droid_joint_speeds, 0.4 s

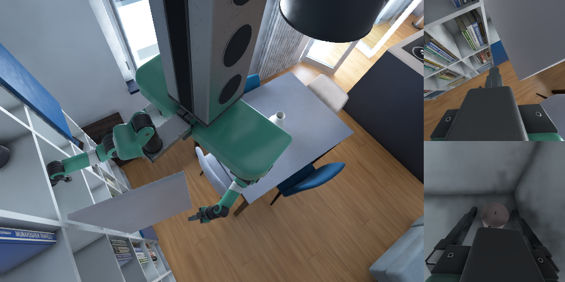R joints 20 55 41 -4 -46 5, 647 -445 1310, 71 -30 -63, -39 -92 0, 80. L joints 5 -26 90 46 -41 -74, 221 102 1019, 51 -43 -74, -64 -77 0, 0. Torso joints 624. Base. Camera 289 259 2310, -36 -28 -89, -67 74 4

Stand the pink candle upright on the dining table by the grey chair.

[0.00, 0.04, -0.10, 0.00, 0.06, 0.00, 0.00, 0.00, 0.00, 0.00, 0.00, 0.00, 0.00, 1.00, 0.000, 0.000, 0.000, 0.000]
